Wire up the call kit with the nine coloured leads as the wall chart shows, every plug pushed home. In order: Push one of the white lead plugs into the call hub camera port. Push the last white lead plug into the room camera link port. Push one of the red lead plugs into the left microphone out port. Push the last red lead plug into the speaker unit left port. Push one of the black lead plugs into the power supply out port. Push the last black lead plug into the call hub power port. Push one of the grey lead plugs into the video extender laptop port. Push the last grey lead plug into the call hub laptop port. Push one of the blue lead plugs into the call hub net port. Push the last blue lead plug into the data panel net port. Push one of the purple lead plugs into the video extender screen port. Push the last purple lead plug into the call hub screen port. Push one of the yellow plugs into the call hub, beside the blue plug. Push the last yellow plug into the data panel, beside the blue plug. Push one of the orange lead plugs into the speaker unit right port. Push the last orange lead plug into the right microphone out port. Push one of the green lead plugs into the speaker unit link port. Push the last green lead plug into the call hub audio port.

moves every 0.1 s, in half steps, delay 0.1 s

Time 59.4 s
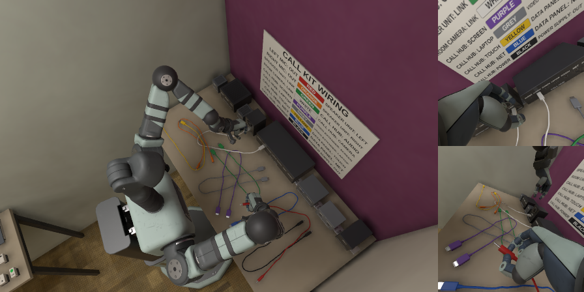C565 R501824321464593498497501600001t515528590i516546592m506538552r492536547e512715280 L500804398514598485428500431014t513480604i513441606m505464563r491466555e432705407

R476604516501500494500
R480590511501502494500
R487570505
R493550501
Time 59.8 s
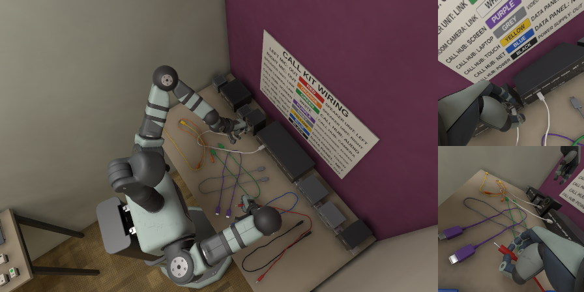C565 R496847325468595498497501600001t515528590i516546592m506538552r492536547e516736287 L500804398514598485428500431014t513480604i513441606m505464563r491466555e432705407

R498530499501500498500
R501518498
R501508498
hold
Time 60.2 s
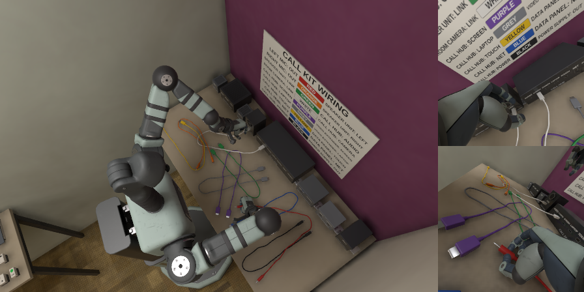C565 R495855325469595499497501600001t515528590i516546592m506538552r492536547e517744288 L500804398514598485428500431014t513480604i513441606m505464563r491466555e432705407

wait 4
R499498497
hold
hold
R499500497
R499502497
R499506497
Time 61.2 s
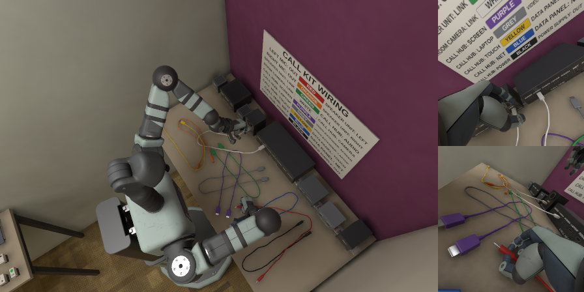C565 R495855325470595499497501600001t515528590i516546592m506538552r492536547e517744288 L500804398514598485428500431014t513480604i513441606m505464563r491466555e432705407

R499508497
R497508497
R499498497
hold
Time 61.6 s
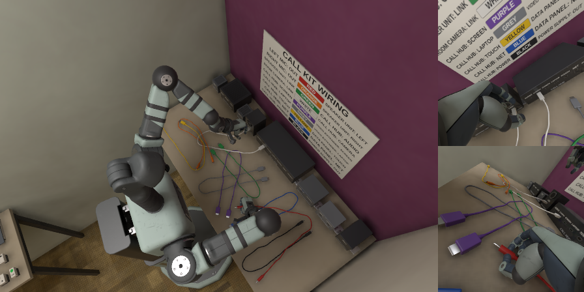C565 R495856325470595499497500600001t515528590i516545591m506538552r492536547e517746288 L500804398514598485428500431014t513480604i513441606m505464563r491466555e432705407

hold
hold
hold
hold
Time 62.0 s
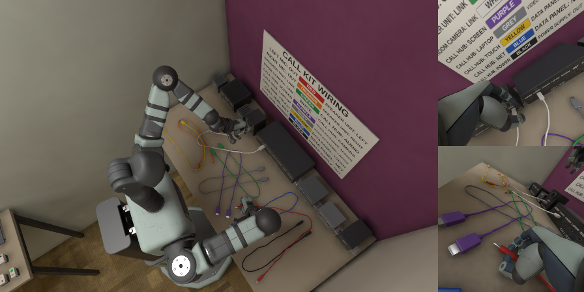C565 R495856325470595499497501600001t515528590i516545592m506538552r492536547e517745288 L500804398514598485428500431014t513480604i513441606m505464563r491466555e432705407

hold
Lt500504501i499495501
Lt500514502i499485501
Lt500524500i500475499
Lt500526498i500475497
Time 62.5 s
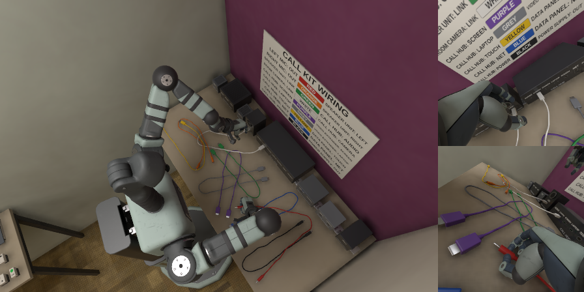C565 R495856325470595499497501600001t515528590i516545592m506538552r492536547e517745288 L500804398514598485428500431027t512487606i512432607m505464563r491466555e432705407

Lt500519497
hold
hold
hold
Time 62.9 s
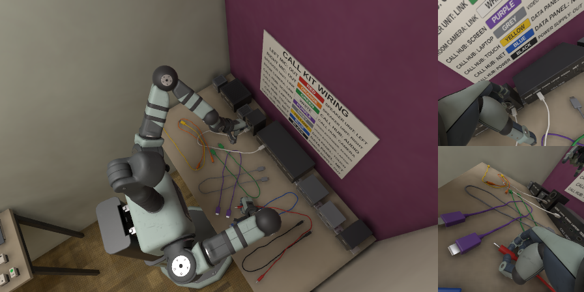C565 R495856325470595499497501600001t515528590i516545592m506538552r492536547e517745288 L500804398514598485428500431060t512510603i512411604m505464563r491466555e432705407

R499498497501500498500t502511495i502489493 L499504487500510500500t500494501i500502501
R499498497502500496500t500503499i500496499 L500510474500522500500t500491499i500505501
R499498497500500496500t500499500i501500500 L501520459498536499500t500488495i500508500
R499496497500500496500i500501500 L501530444496550498500t500488489i500510495
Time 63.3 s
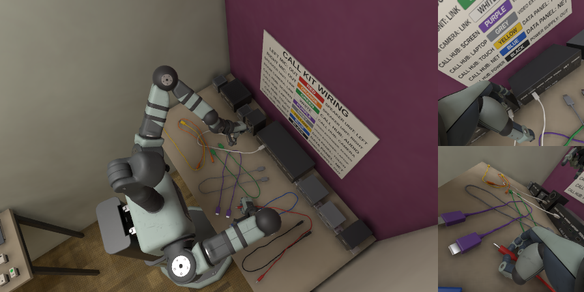C565 R495856325471596499497500600003t515527591i516546592m506538552r492536547e517745288 L500806394512598483420500440051t512503604i512415605m505464563r491466555e432706408

R498498499500500496500t500500499 L503534434497558497500t500489488i500510491
R498498499500500496500t500499499i500501499 L503534429497562497500t501490491i501510487
R501494498502500496500t500496500i500503499 L503534427498564499500t501490496i501509491
R503488497502500496500t499493500i499509499m500499503r500499503 L503536427497566501500t501490498i501509495
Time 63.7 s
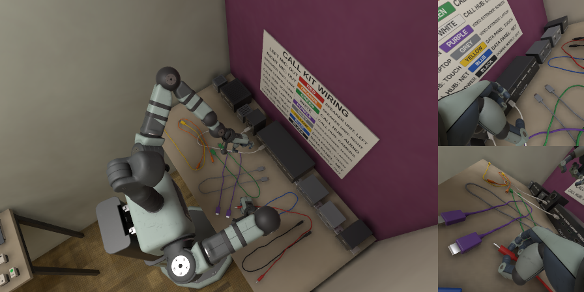C565 R495856325474597499497501600005t515525590i516548592m506538552r492536547e516744289 L500813380505597477402500480030t513489591i513430594m505464563r491466555e432715414

R503476493t500495500m500498506r500499504 L503536427496564500500t501495499i501510499
R503462488501502498500t500499500i499505500m500498506r500499504 L503536427496564498500i500505500
R510444476500510500500t500502500m500499506r500499505 L503534427496564500500i500505500
R520426463500520504500t500503500m500500504r500499505 L503532427497564501500i500503500
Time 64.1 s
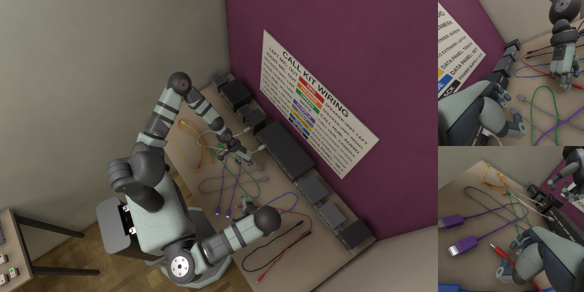C565 R496849323476597500499500600013t514520590i515556591m506536558r492535551e516739288 L501822365493597476404500528019t514482590i514439592m505464563r491466555e441722413

R539414450502534505500m500501503 L504528425497564501500t500499500
R556412442502546505500 L502522425497564501500t500497500i500502500
R567412437500550504500 L504514425497564501500t500496499i501505498m500500499e562524453
R569416436499554502500 L503514427499562502500t499500500i500501500m500499500
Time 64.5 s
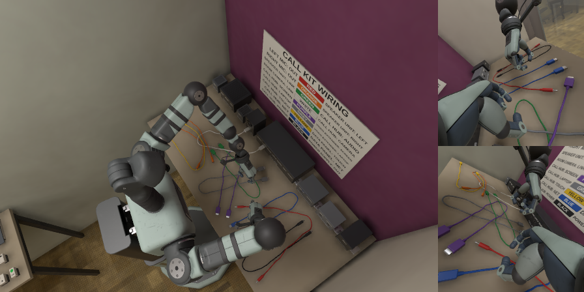C565 R506831313474596508527500596011t514523590i515556591m506537562r492534555e516722276 L502828349480596481429500570015t514481590i514442592m505464563r491466555e456727405

R571428437498556499500 L503520429498562504500t500499500i500501500
R576440435499560497500 L503530429498562504500i500498501
R582458433497562497500 L502544431499560502500
R585472430497564497500 L502554435499556502500i500499500
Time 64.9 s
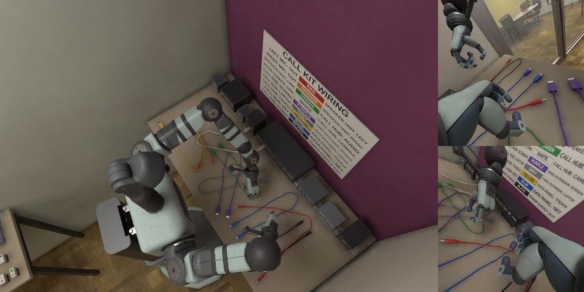C565 R523816299480596518566500575011t514523590i515556591m506537562r492534555e510706261 L502833334471595491469500595014t514479590i514443591m505463562r491466555e470733391

R585478430497566497500e481478498 L501548452499542502500m500501500
R583474434496564498500e478476515 L498534469500526500500
R577464438494562498500e473472521 L497516488500512500500
R570458443494558498500e472472525
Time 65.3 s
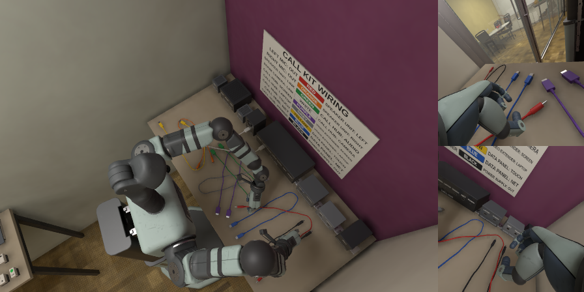C565 R542811284491597522593501536011t514523590i515556591m506537562r492534555e505700258 L503842324469595499497500600014t514479590i514442591m505464563r491466555e478744376

R553462458496544498500e478480525
R534474473498528499500 L497498501
R515486485498514499500
hold
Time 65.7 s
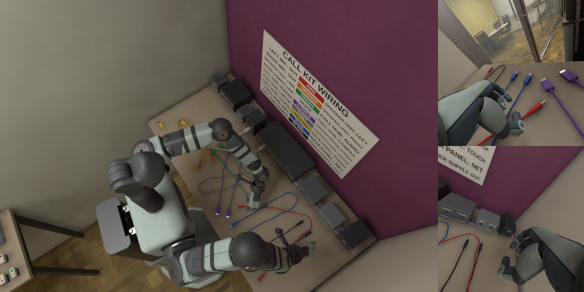C565 R553804276498598522600500507011t514523590i515556591m506537562r492534555e500695262 L503843324469595499497500600013t514479590i514442591m505464563r491466555e479744375

hold
hold
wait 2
R497500503 L497500503
R496500505 L498500506
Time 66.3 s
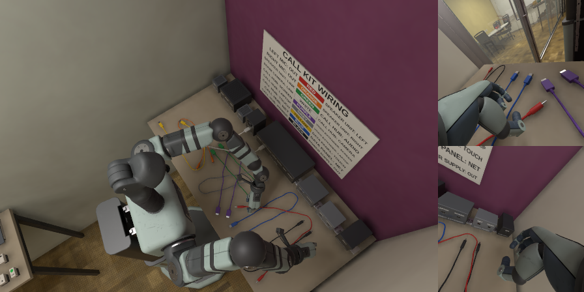C565 R554804275499598521600500507011t514523590i515556591m506537562r492534555e500694263 L503843324469595499497500600013t514479590i514442591m505464563r491466555e479744375

hold
R495498502
hold
R497498501
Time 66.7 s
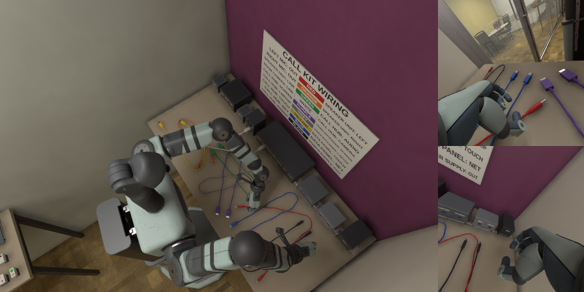C565 R553804276499598521600500507011t514523590i515556591m506537562r492534555e500694263 L503843325469595499497500600013t514479590i514442591m505464563r491466555e479744375

L492504499
L480516500500502500500
L468532499
L460546498498502499500
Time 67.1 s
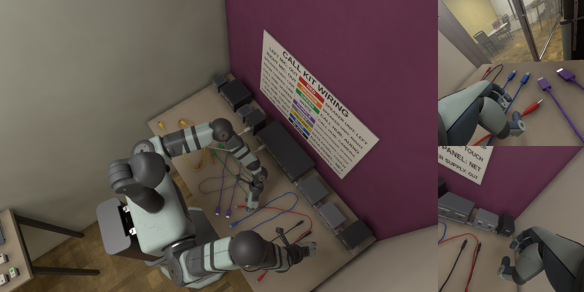C565 R553804276499598521600500507011t514523590i515556591m506537562r492534555e500694263 L500845325469595500497500600013t514479590i514442591m505464563r491466555e479745375

L463550499
L480540502501502498500
L493528501
L498518499500500500500
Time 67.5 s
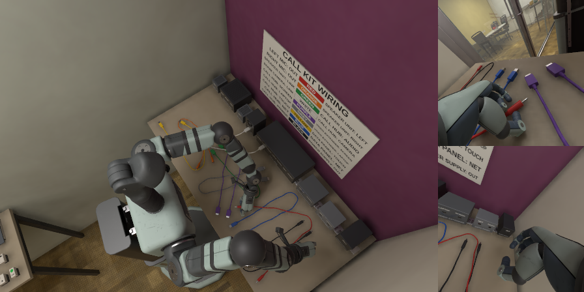C565 R553804276499598521600500507011t514523590i515556591m506537562r492534555e500694263 L495855324469595500499500600013t514479590i514442591m505464563r491466555e479751375

L498508499
L497506501t499500501
Li499499501
hold
Li499499502
Lt499498501i500501501
